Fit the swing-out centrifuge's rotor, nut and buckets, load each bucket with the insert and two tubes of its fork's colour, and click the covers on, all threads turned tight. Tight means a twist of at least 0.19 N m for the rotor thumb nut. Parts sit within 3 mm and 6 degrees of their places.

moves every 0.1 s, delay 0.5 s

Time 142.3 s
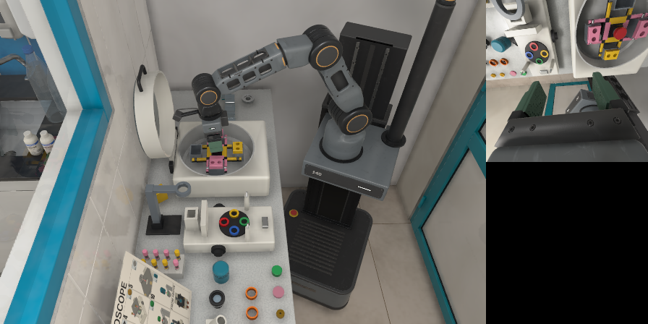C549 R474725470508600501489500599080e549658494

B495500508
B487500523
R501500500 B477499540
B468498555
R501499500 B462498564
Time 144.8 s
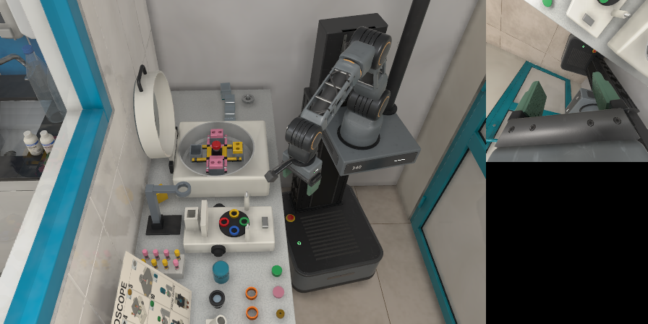C549 R543725419506600506428500569080e585658485

R499500501 B528502540
B519501528
B509501513
R498499501500501500500 B503501501
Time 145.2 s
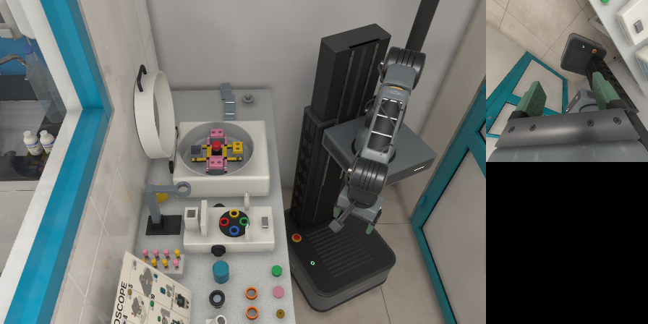C549 R575725390504600507414500552080e602658464

B503501493
B507501487
B511501481
B514500475
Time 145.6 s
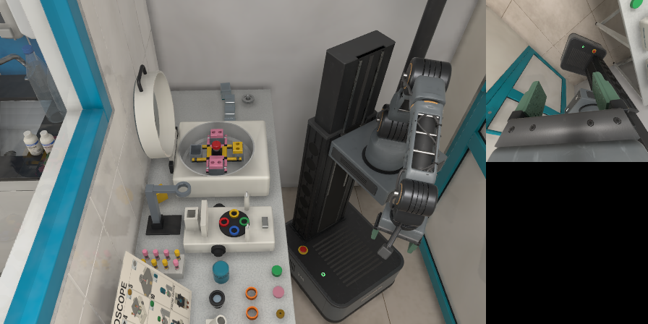C549 R591725380504600507410500544080e611658456

R499500500 B517500468
B521500462
B524500458
B527499451
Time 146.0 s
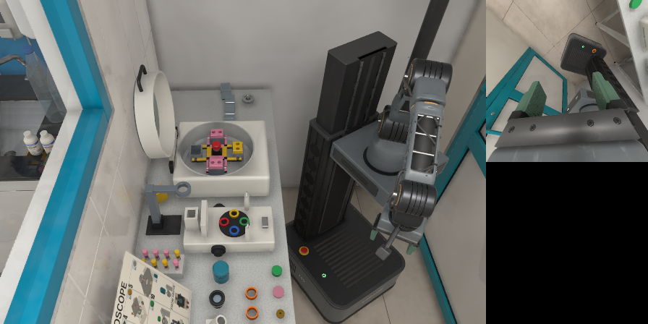C549 R588725379504600507412500547080e611658454

B530499444
B533498438
B536498435
R499500500 B538498431
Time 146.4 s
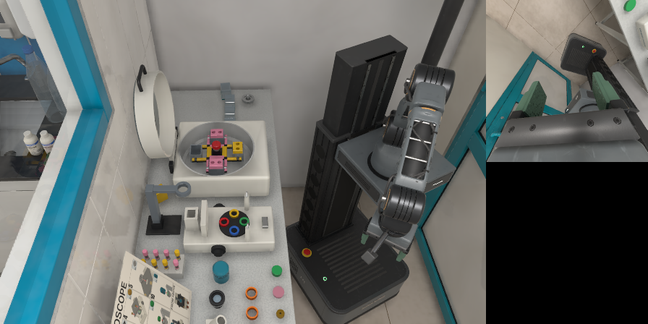C549 R580725375505600507417500555080e610658447

B540497428
B542497423
B545496421
B547496419
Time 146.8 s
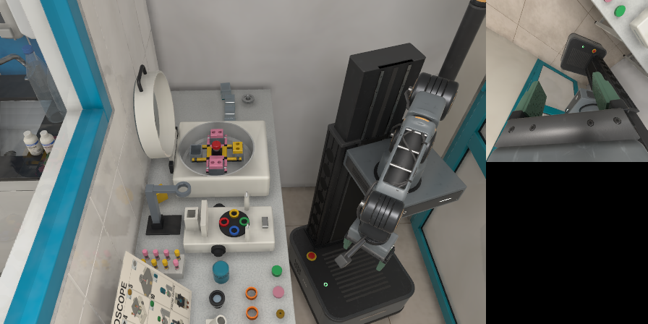C549 R566725370506600506427500568080e608658436

B548496416
B548495417
R500500501 B550495414
B551495414
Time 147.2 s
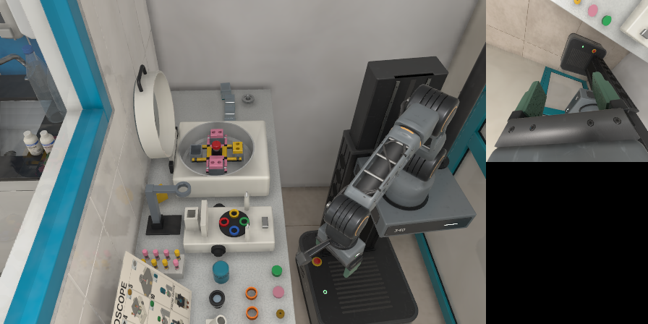C549 R544725367507600504446500584080e602658423

B552495415
B551495414
B551495414
B552495414
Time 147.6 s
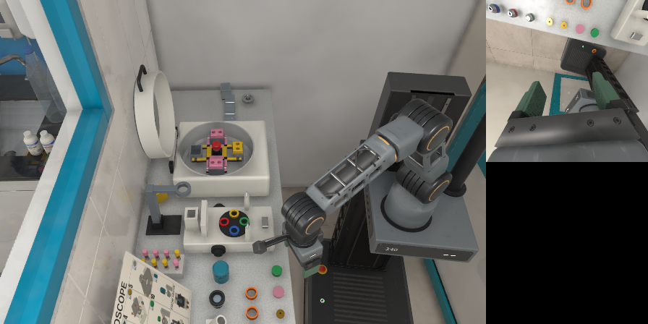C549 R524725369508600503466500594080e591658410

B552495416
B550495417
B549495419
B548495421
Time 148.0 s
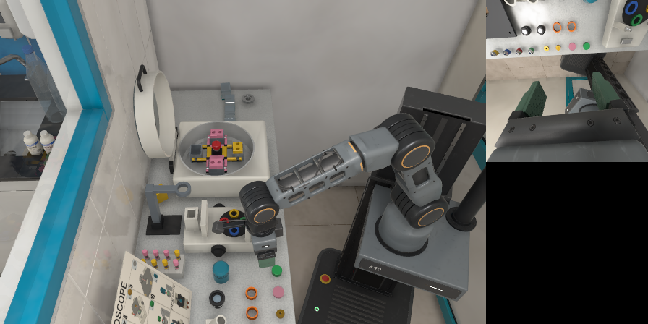C549 R502725377508600501491500600080e577658399

B547496423
B545496426
B544496427
B542496430
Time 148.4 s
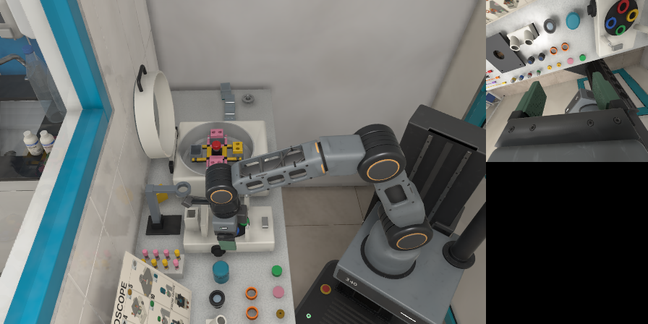C549 R480725391508600498520500598080e561658392

B540496436
B537497440
B535497445
B532497449
